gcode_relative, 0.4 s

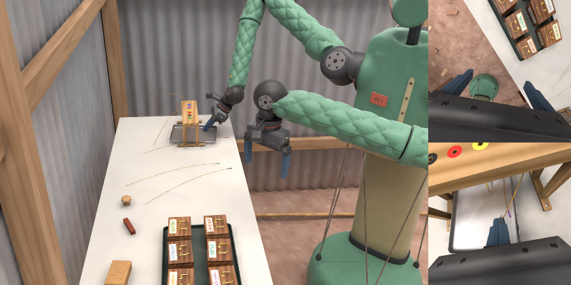R 330 -736 822, 43 -44 -79, -71 -70 0, 0. L 783 -115 1092, 0 0 -100, 0 -100 0, 110. Camera 1665 442 1740, -67 -56 -49, -65 76 0

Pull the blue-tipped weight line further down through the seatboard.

T1 G91 G1 X-2.7 Y2.4 Z-1.1 A-10.9 B-10.5 C1.0 S1.2
T2 G91 G1 X0.0 Y-0.1 Z0.0
